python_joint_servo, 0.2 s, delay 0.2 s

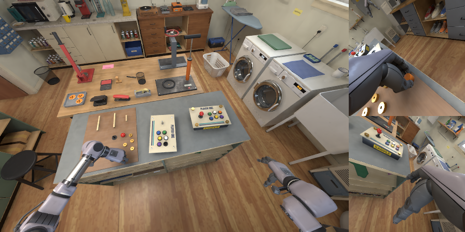R joints -30 65 126 28 -50 44, 399 -420 194, 0 0 -100, 100 0 0, 96, tips 15 -12 123, 26 105 124, 5 106 125, -16 106 122, -40 102 103. L joints -10 41 96 77 -82 -88, 322 392 33, 0 1 -100, -4 100 1, 16, tips 15 -32 124, 22 -63 126, 5 -63 125, -11 -40 63, -27 -38 58. Torso joints 775. Base. Head 11 57. Camera 228 14 855, 53 11 -84, 20 -98 0
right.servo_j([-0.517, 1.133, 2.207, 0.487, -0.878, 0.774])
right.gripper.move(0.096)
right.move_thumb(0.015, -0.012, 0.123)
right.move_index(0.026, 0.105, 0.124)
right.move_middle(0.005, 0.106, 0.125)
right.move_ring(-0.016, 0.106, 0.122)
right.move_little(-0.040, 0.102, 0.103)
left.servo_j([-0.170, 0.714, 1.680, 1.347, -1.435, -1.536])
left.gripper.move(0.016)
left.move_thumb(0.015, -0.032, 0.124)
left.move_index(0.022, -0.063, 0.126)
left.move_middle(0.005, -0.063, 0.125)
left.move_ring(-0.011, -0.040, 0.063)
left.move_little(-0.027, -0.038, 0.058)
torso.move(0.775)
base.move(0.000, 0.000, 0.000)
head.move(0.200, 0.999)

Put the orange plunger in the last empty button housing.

left.servo_j([-0.181, 0.722, 1.690, 1.353, -1.412, -1.511])
left.gripper.move(0.001)
left.move_thumb(0.017, -0.049, 0.118)
left.move_index(0.021, -0.053, 0.123)
left.move_middle(0.005, -0.053, 0.121)
left.move_ring(-0.011, -0.040, 0.059)
left.move_little(-0.027, -0.038, 0.054)
head.move(0.197, 1.000)
